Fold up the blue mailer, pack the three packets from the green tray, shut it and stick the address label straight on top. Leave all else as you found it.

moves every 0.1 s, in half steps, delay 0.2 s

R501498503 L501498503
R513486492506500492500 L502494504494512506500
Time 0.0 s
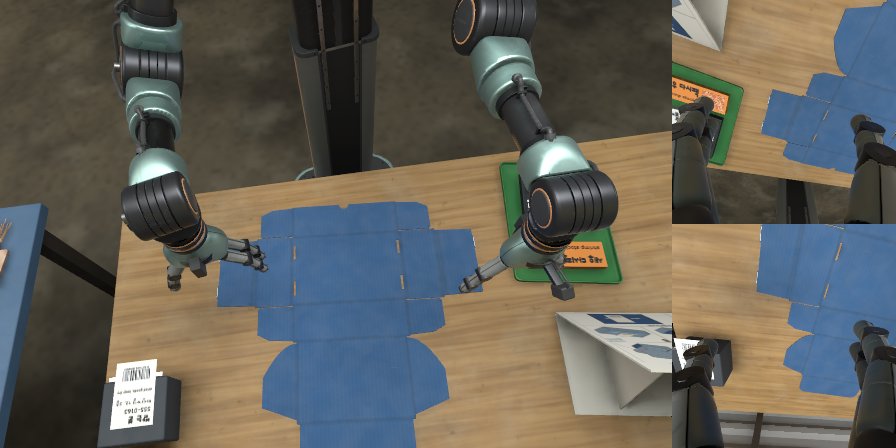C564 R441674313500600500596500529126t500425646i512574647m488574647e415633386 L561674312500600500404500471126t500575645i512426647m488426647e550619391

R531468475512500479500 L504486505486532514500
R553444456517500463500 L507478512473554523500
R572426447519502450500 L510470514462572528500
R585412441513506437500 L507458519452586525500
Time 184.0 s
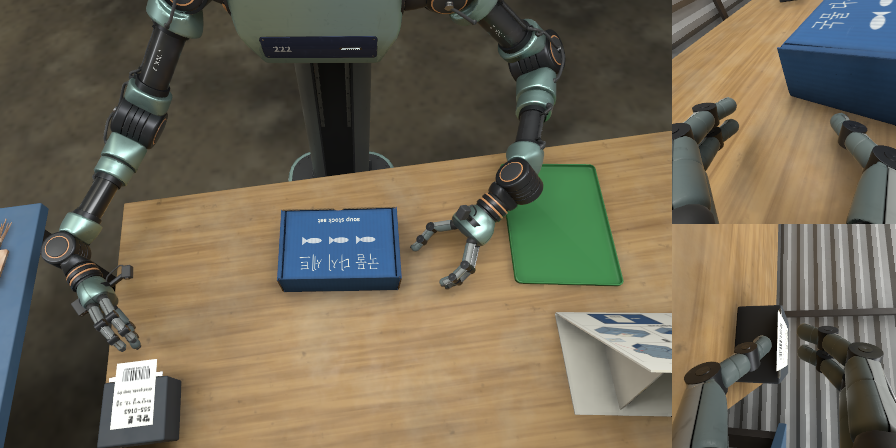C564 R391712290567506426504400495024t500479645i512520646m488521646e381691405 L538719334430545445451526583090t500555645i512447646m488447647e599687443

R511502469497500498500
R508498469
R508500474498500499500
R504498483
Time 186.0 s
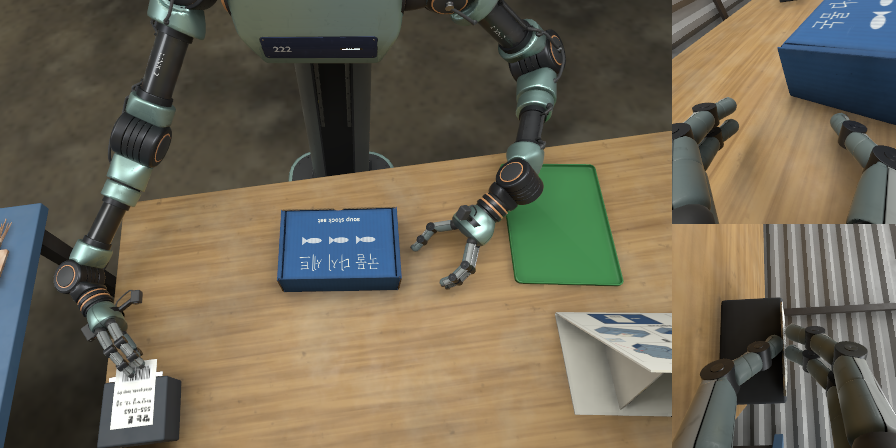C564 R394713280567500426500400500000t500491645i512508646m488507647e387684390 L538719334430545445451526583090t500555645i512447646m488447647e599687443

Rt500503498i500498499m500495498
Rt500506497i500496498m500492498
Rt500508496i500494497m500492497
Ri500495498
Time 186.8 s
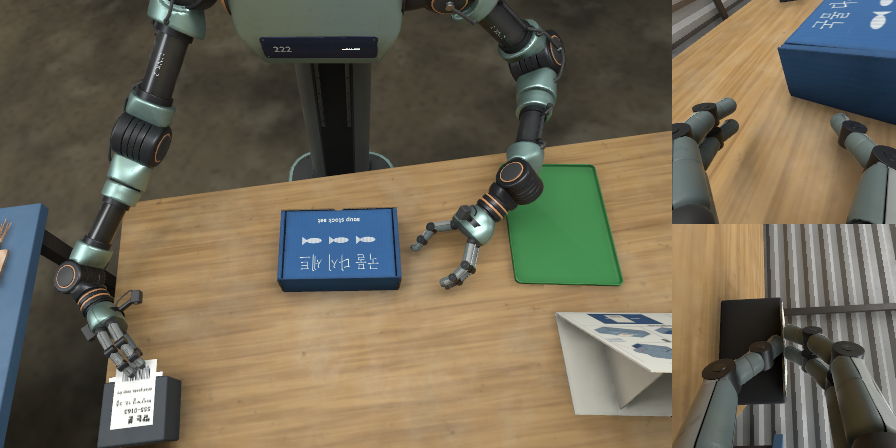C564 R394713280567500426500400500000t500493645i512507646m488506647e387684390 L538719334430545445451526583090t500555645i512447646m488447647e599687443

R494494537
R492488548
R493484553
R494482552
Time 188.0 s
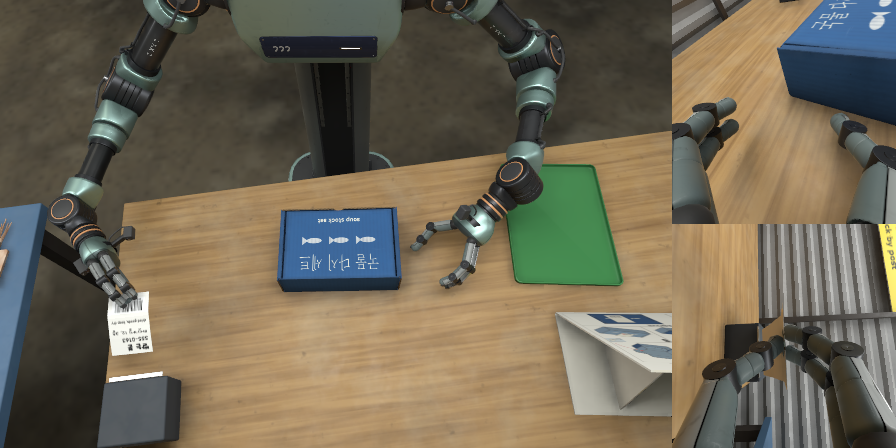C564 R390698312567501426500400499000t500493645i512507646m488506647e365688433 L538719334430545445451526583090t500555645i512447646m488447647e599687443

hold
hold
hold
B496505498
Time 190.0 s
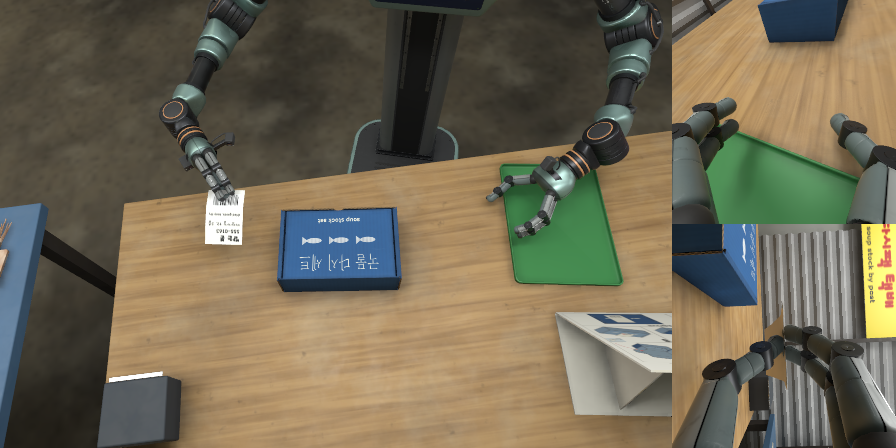C564 R432696365556500417500400500000t500493645i512507646m488506647e423687488 L581719364422545456464526590090t500555645i512447646m488447647e657687463

hold
hold
hold
hold
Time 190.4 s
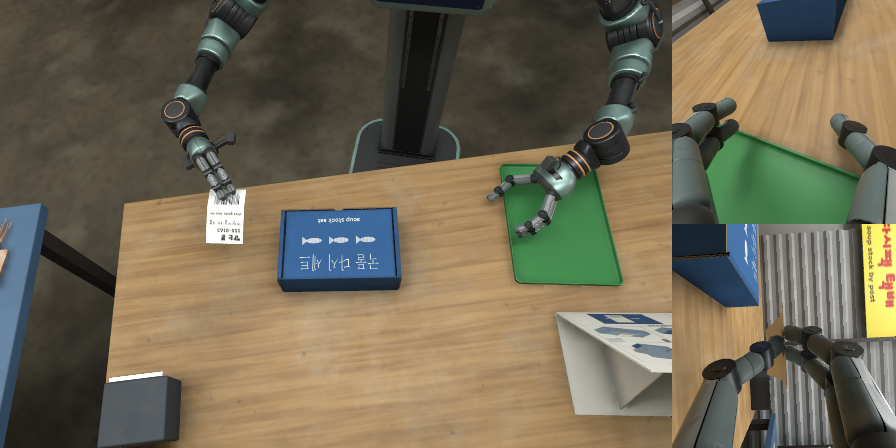C564 R431697364556500417500400500000t500493645i512507646m488506647e423687488 L580719363423545456464526590090t500555645i512447646m488447647e657687463

hold
Ri500495497
hold
hold
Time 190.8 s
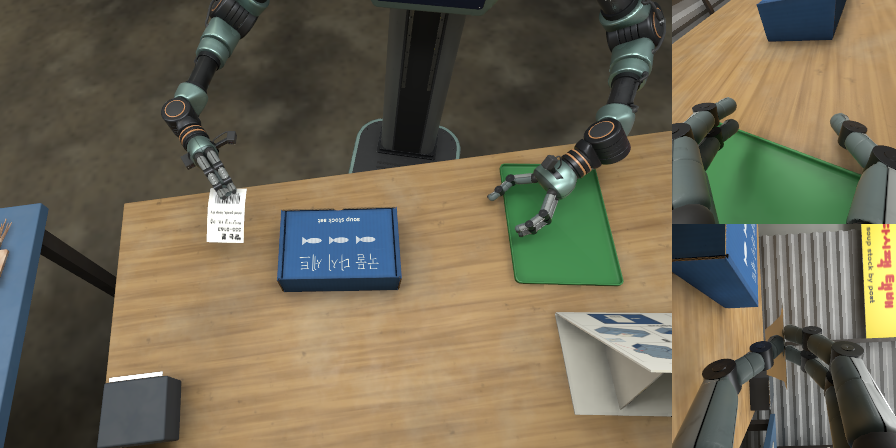C564 R432697365556500417500400500000t500493645i512507646m488506647e423687489 L581719364423545456464526590090t500555645i512447646m488447647e657687463

R509474482506494492500 L477492487493514500500
R521450461508488484500 L451482472485530497500
R541430438514484483500 L422470455480542501500
R563424427516482487500 L403462447477548506500
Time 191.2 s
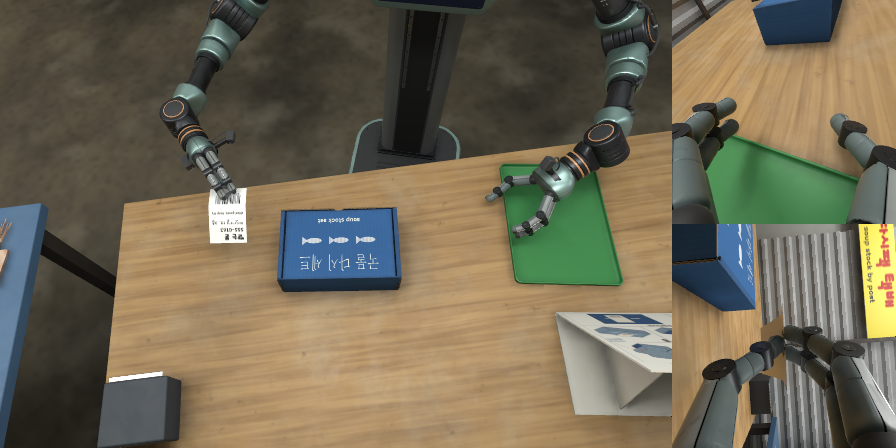C564 R434692361559499419495400497000t500493645i512507645m488506647e424688483 L576718361419544461473531591090t500555645i512447646m488447647e650693459

R589428425515482496500 L392450445475548512500
R609446431513486506500 L390444446478544514500
R625472442509494516500 L390442446482538517500
R633496452507502519500 L389442443482534517500
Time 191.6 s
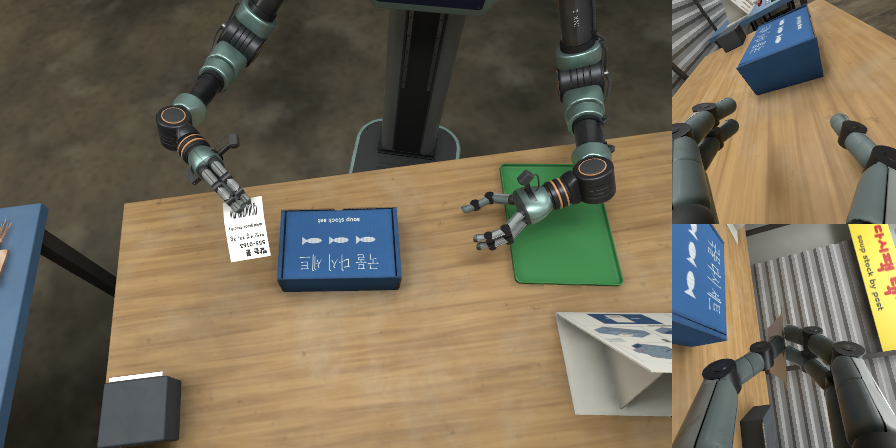C564 R451679346568505427492401485000t500493645i512507645m488506647e433692463 L555709350407533484500545589090t500555645i512447646m488447647e622703437

R630516464504508515500 L393444441481528514500
R624524472505512511500 L391444439480526508500
R605526483506514506500 L393446441474524499500
R576520491505514503500 L401450446469522489500
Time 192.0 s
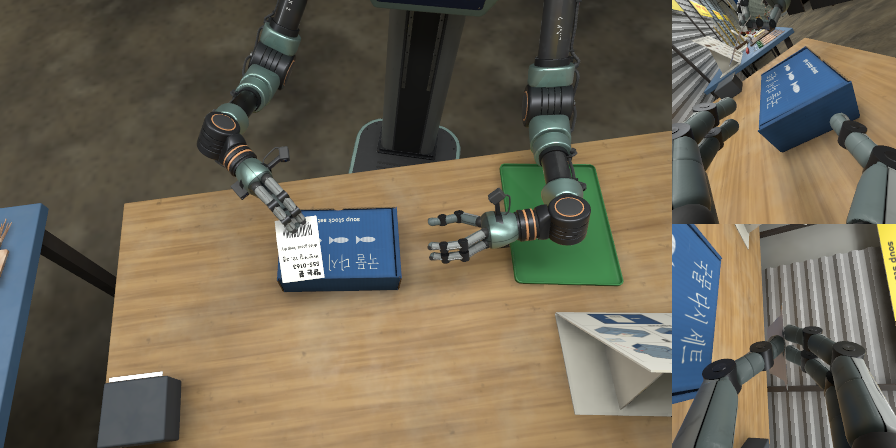C564 R477681337564515425501402482000t500493645i512507645m488506647e454700454 L532697338402522502514557581090t500555645i512447646m488447647e599695415

R539512499 L418458460468518483500
R513502502 L440466474471516483500
R501498503500500500500 L469478489482510488500
R501498503
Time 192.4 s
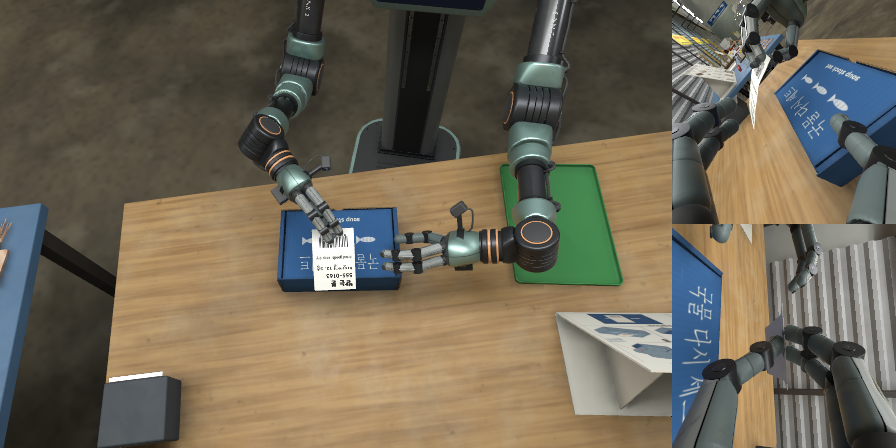C564 R488684335559517421501402479000t500493645i512507645m488506647e466704454 L514689329406532511531571563090t500555645i512447646m488447647e585678401

hold
L503498502
hold
hold
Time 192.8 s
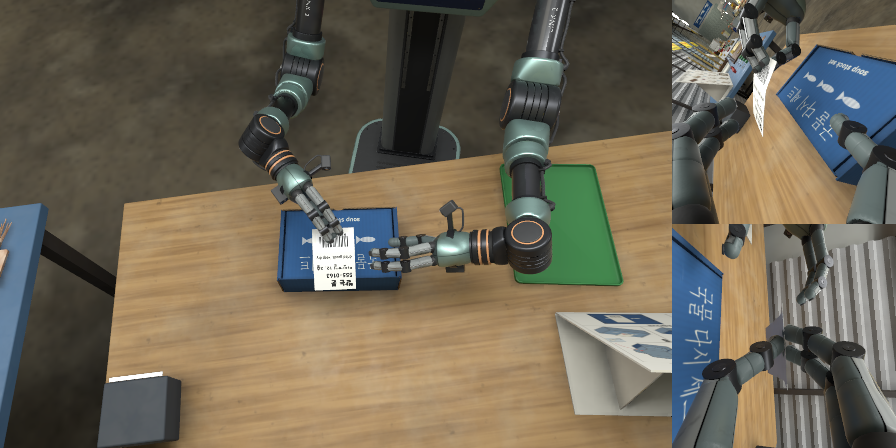C564 R488684335559517421501402479000t500493645i512507645m488506647e466704454 L513688328407534511534572561090t500555645i512447646m488447647e584676399

hold
L502496501
hold
hold
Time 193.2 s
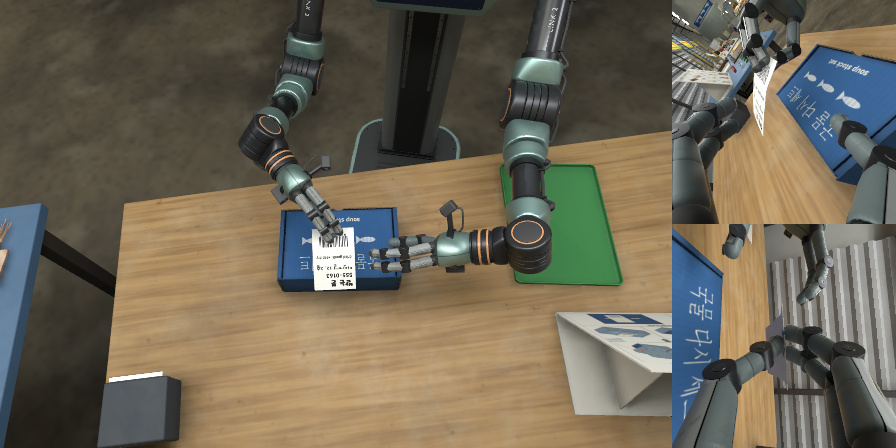C564 R487684335559517421501402479000t500493645i512507645m488506647e466704454 L513688328407534511534572561090t500555645i512447646m488447647e584676399

hold
R505508511503500499500
R508518520
R507528533507500500500
R502532544509500501500 L502498504
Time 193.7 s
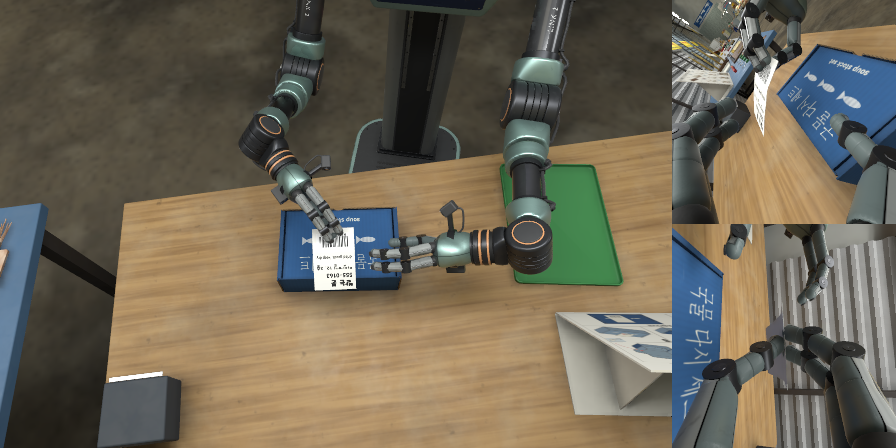C564 R488685336559518422501402478000t500493645i512507645m488506647e466705456 L513688328407534511534572561090t500555645i512447646m488447647e584676399

R499538548512500501500
R501540546514498500500
R501538539520498499500
R500538529526500501500
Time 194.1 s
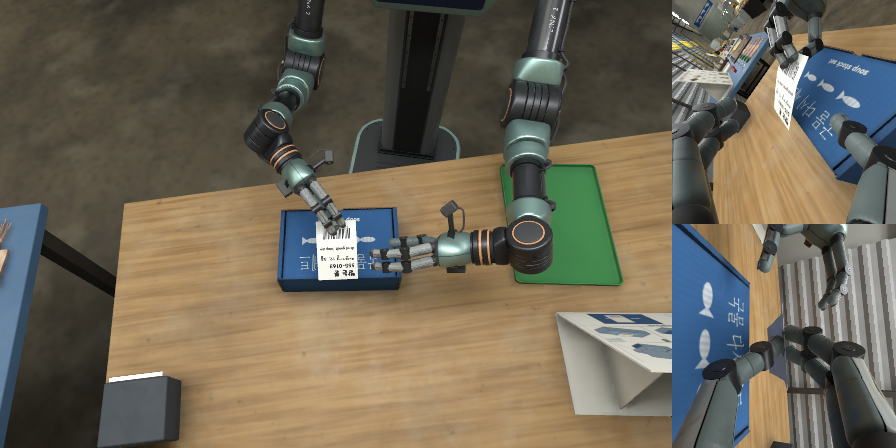C564 R488693345559524423501404471000t500493645i512507645m488506647e465707464 L513688328407534511534572561090t500555645i512447646m488447647e584676399

R501532520535500502500i500496499m500493497
R500526514540500501500
R500518507545500501500
R499514504547500502500
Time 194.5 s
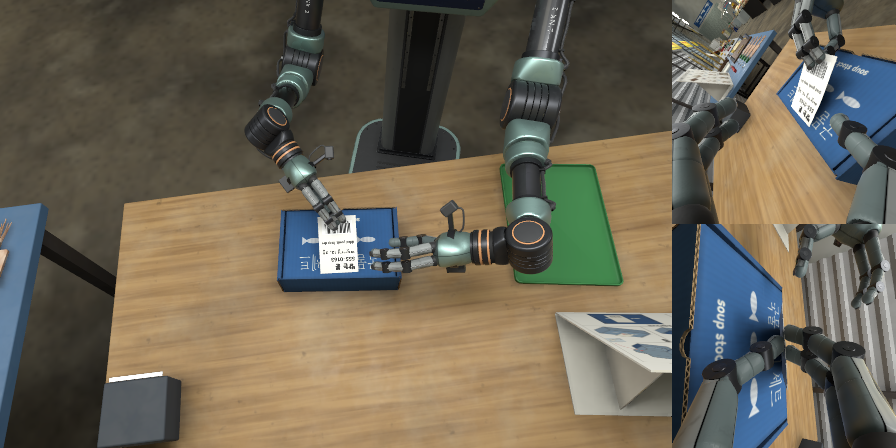C564 R488701350559539430501412452000t500493645i512507646m488505647e465707464 L513688328407534511534572561090t500555645i512447646m488447647e584676399

R501508503544500503500
R501506503538500501500
R501502503523500501500
R501498503
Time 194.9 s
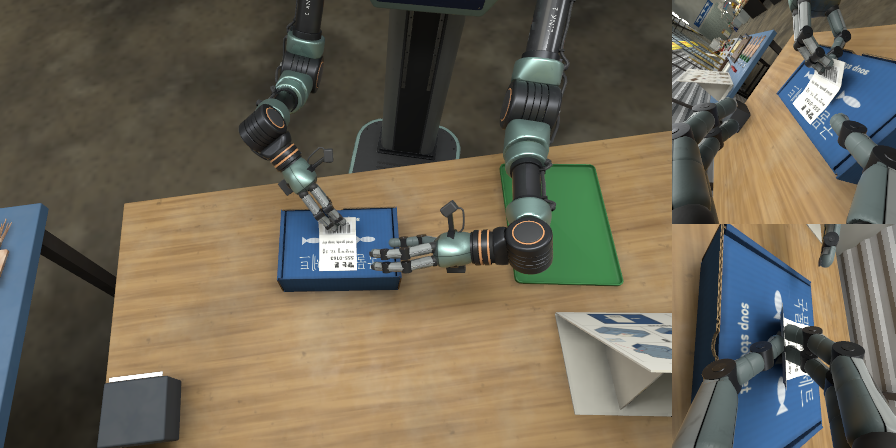C564 R488704351559559445502431428000t500493645i512507646m488505646e466703454 L513688328407534511534572561090t500555645i512447646m488447647e584676399

hold
hold
L469504506
L437510511
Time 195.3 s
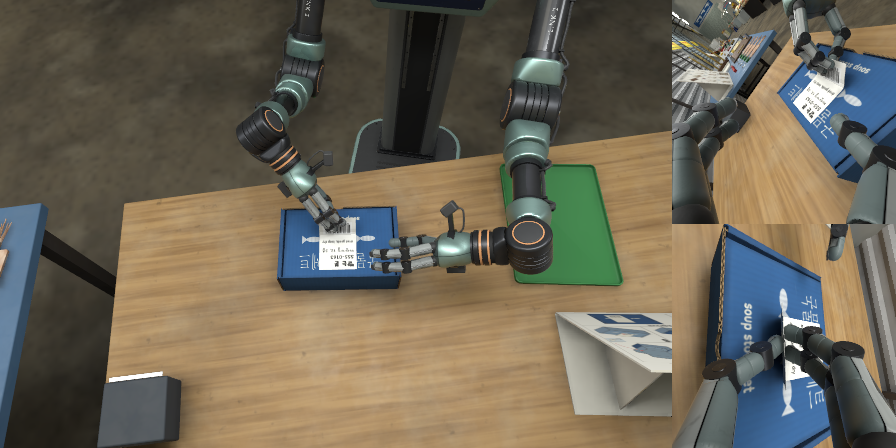C564 R488705351558563449502436423000t500493645i512507646m488505647e466703452 L513688328407534511534572561090t500555645i512447646m488447647e584676399

R501498503 L409512514
L402516517
L413524519
L438534521
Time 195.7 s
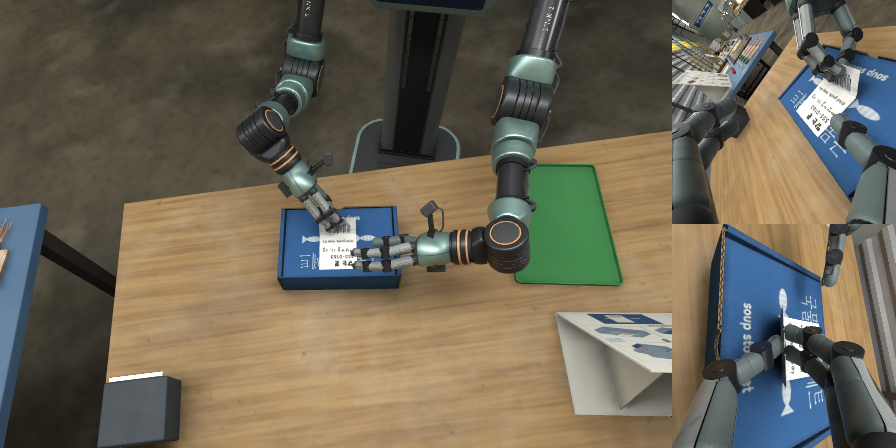C564 R488705351558563449502436423000t500493645i512507646m488505646e466703452 L500690330407534511534572561090t500555645i512447646m488447647e575672400

R502500501 L466536518
R502502501 L487538516
R502502501 L503536509
L509534508
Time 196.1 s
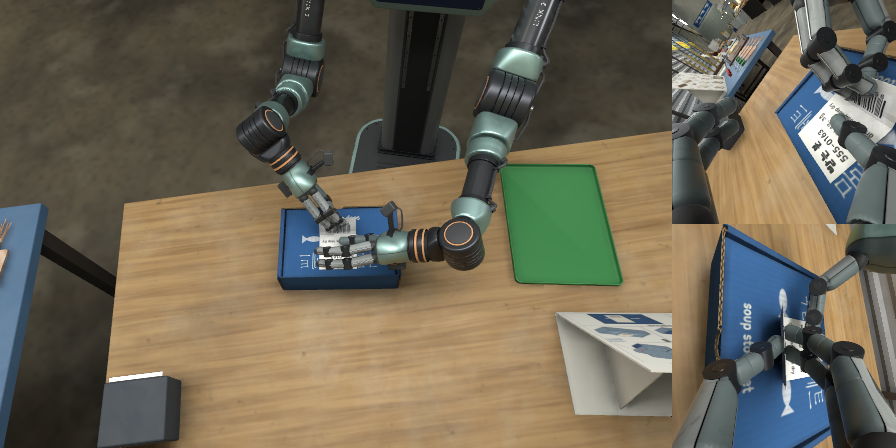C564 R488705351559563449502436423000t500493645i512507646m488505646e466703452 L488697333407534511534572561090t500555645i512447646m488447647e570672401

L510540507
L511544505t500508500
L509540501t500514500
L506536499t500519500
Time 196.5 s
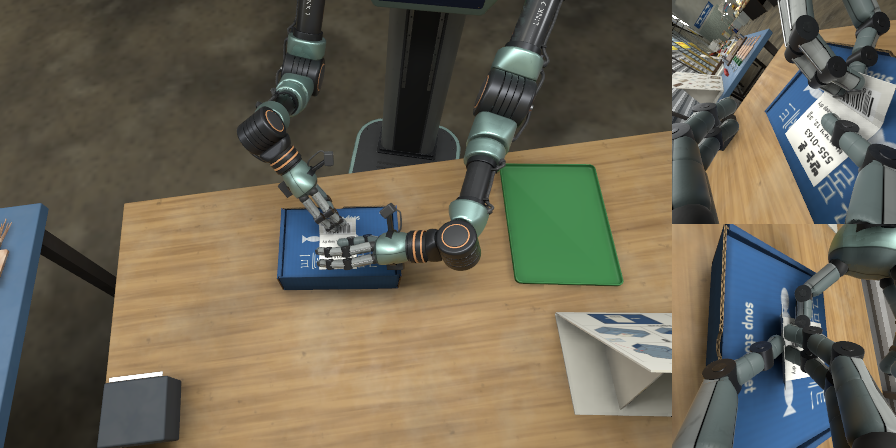C564 R488706352558563449502436423000t500493645i512507646m488506647e466703452 L489701335406533512533571562078t500542645i512447646m488447647e571672401

Lt500524499
Lt500528498
Lt500531498
L504534498t500533497
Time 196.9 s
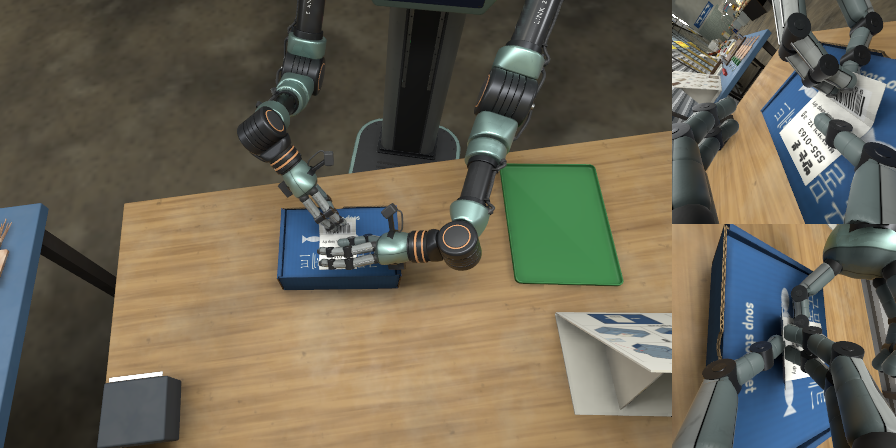C564 R488705352558563449502436423000t500493645i512507646m488506647e466703452 L489702335407533512533571562074t500539645i512447646m488447647e571672401

Lt500536496
R499502497 Lt500537494
Lt500539493
Rt500506498i500495498 Lt500540492
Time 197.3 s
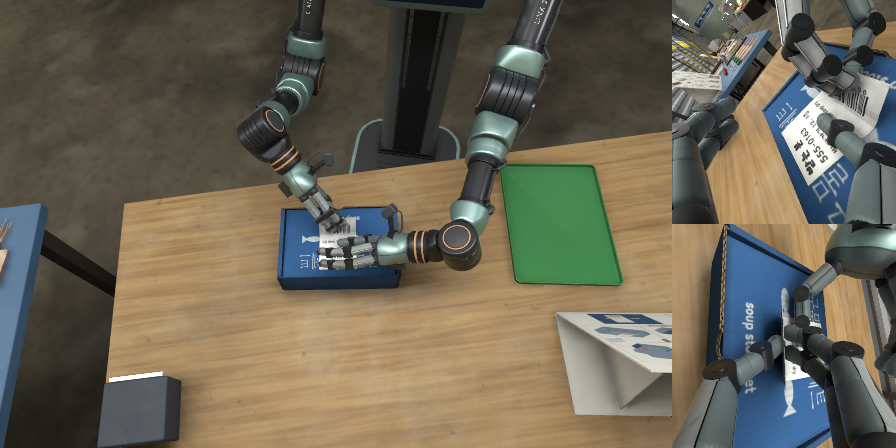C564 R488705352558563449502436423000t500493645i512507646m488506647e466703452 L489701335406533512533571562078t500542646i512447646m488447647e571671401

Lt500541491
Rt500504499i500497499m500495498 Lt500541490
Rt500501500i500499500m500499500 Lt500542489
Rt500499500i500501500m500501500 Lt500542489
Rt500497500i500503500m500502500
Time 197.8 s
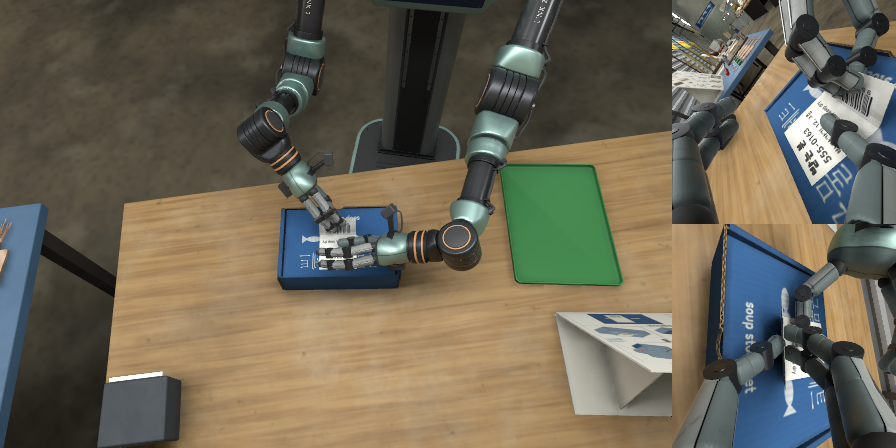C564 R488706352558563449502436423000t500493645i512507646m488506647e466703452 L489701334406533512533571562081t500545646i512447646m488447647e571671400

Rt500496500i500504500m500504500
Rt500494500i500506500m500507500 Lt500541490
Rt500492500i500505500m500507500
Rt500492500
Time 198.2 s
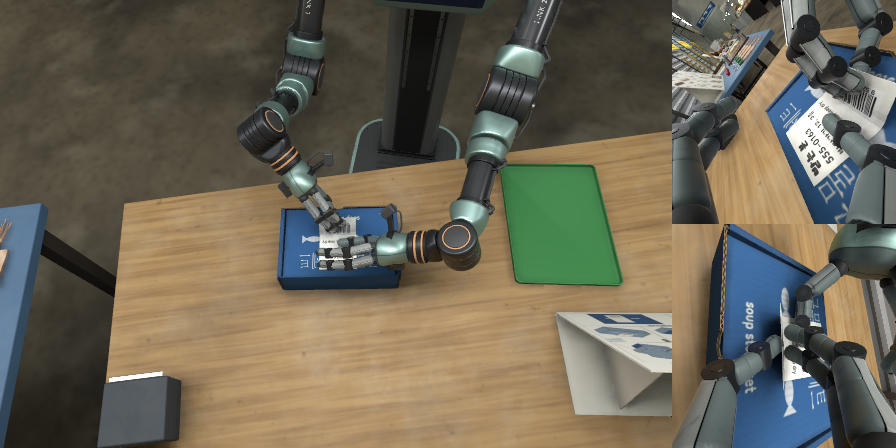C564 R488706352558563449502436423002t500490645i512510646m488509647e466703452 L489700334406533511532571562082t500547645i512447646m488447647e571671400

Ri500502501 Lt500541489
Rt500496501 Lt500542489
R500498500t500498500i500501500
R501496506
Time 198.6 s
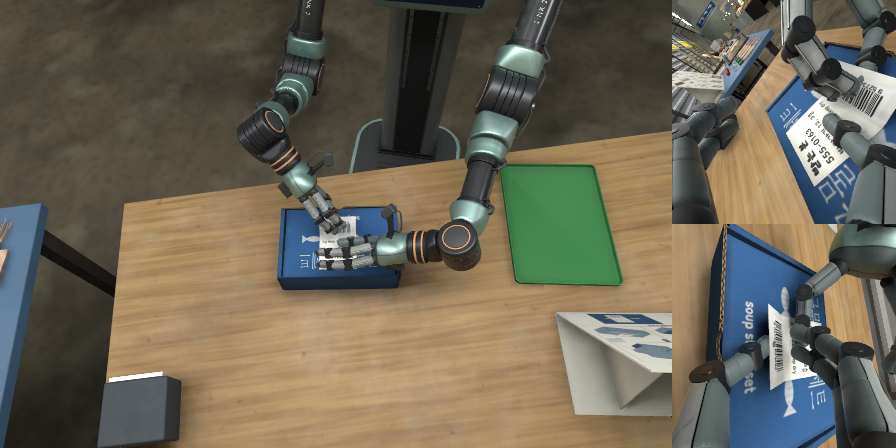C564 R488706351558563449502436423016t500482645i512514646m488514647e466703452 L488700334406533512532571562082t500547645i512447646m488447647e571671400

R502496511t500500501
R502496516t500501500
R501494520
R502492523 Lt500542488
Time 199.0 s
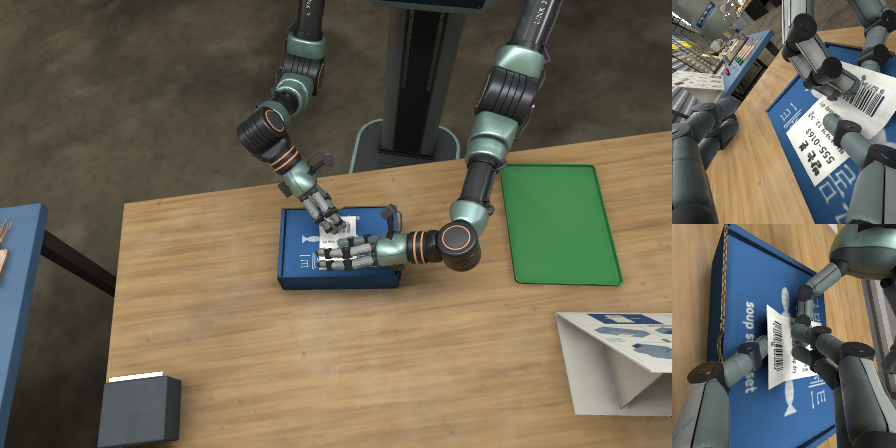C564 R488706352558563448502436423016t500482646i512515646m488515647e466703453 L488700334406533512532571563083t500547645i512447646m488447647e571671401

R501490524t500500499 Lt500540488
R498490528501498498500
R497488529t500501499
R494482530
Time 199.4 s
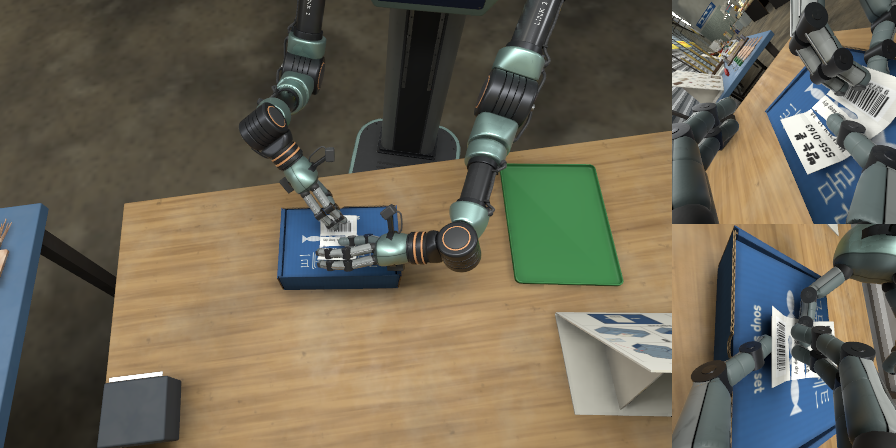C564 R489706355558563448502435424015t500482646i512515646m488515647e466704456 L488700334406532513532570564087t500551645i512447646m488447647e571671401

R490476522
R489460509t500501500
R488448504
R493464500
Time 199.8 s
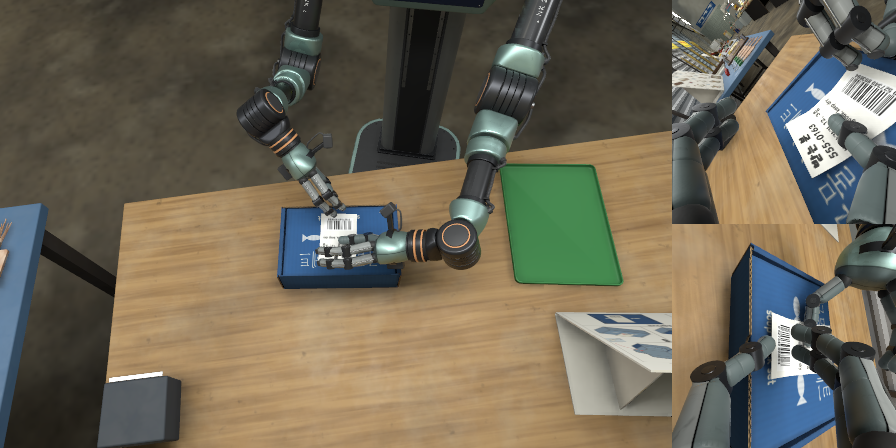C564 R487701361559563449502435424014t500483645i512515646m488515647e462704458 L488700335406532512532571563088t500552645i512447646m488447647e571671401

Lt500537489
hold
hold
hold
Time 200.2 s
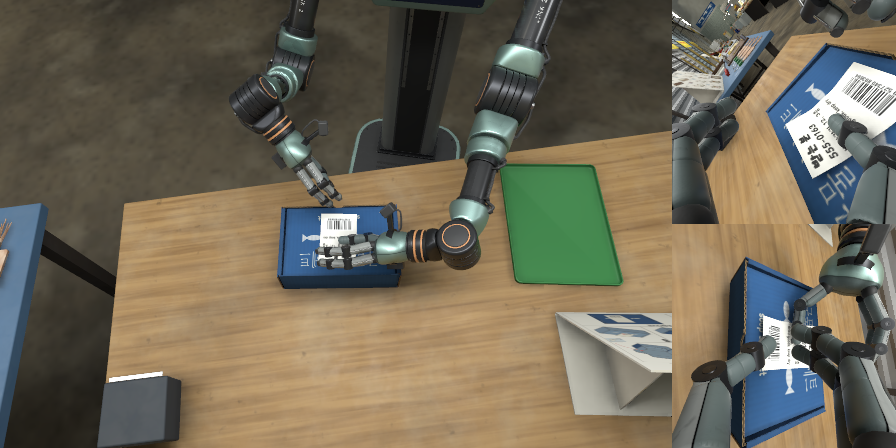C564 R486695362559563449502436424014t500484645i512515646m488515647e459703456 L488700335406532512532571563088t500552645i512447646m488447647e571671401

hold
R499504494
R498506492
R498506489 Lt500537490
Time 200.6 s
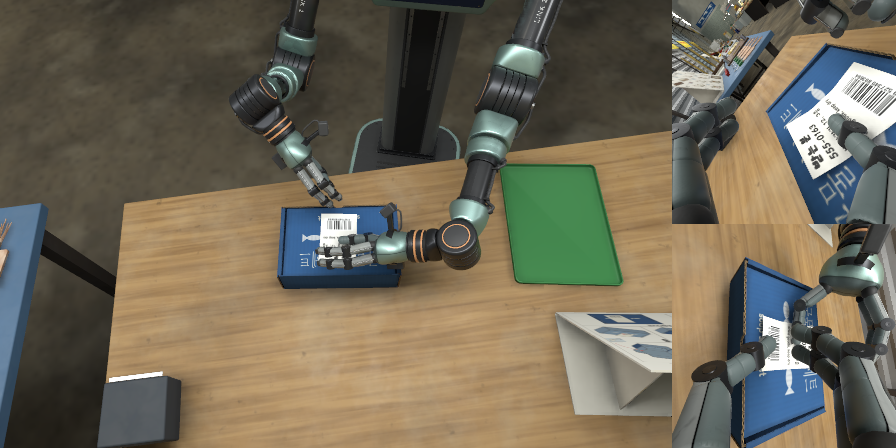C564 R486695361559563449502436424014t500484645i512515646m488515647e459703456 L488700335406532512532570563088t500552645i512447646m488447647e571671401

hold
hold
hold
R499502494498498503500 Lt500536489
